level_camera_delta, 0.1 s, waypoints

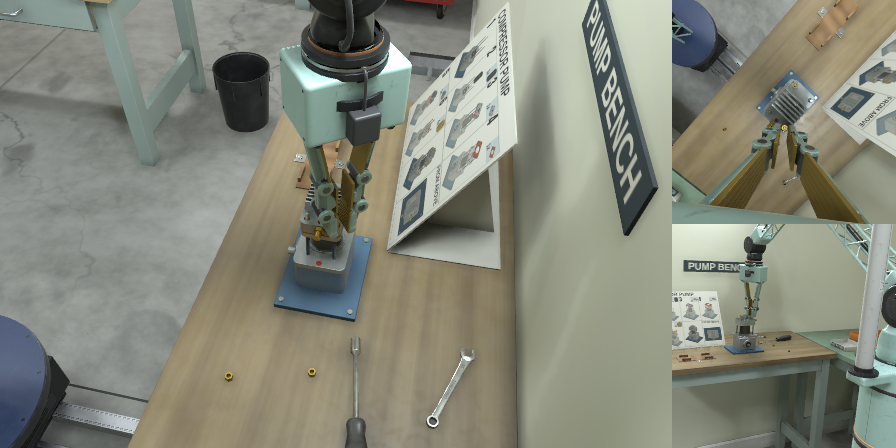R 15 537 508, 0 100 0, 91 0 40, 13. Base. Camera 725, 2 74 68, 100 -2 0

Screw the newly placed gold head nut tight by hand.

R494500499500559500494 B500500500
